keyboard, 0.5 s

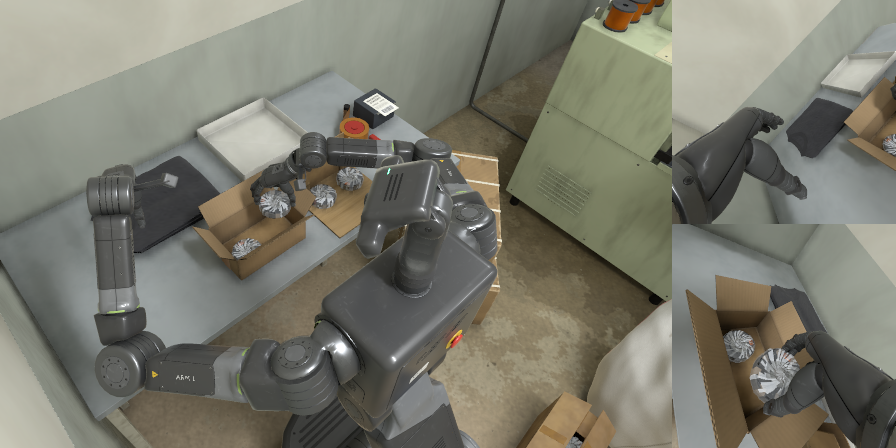R -123 1073 937, 0 100 0, -99 0 10, 84, tips 15 -3 124, 24 96 125, 6 97 125, -10 43 56, -22 42 51. L -400 841 724, -6 98 19, 37 20 -91, 96, tips 15 12 123, 21 -106 124, 4 -106 125, -13 -107 122, -28 -104 102. Base. Camera 2049, 4 78 62, 100 -5 0

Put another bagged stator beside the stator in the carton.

R> f47 x15
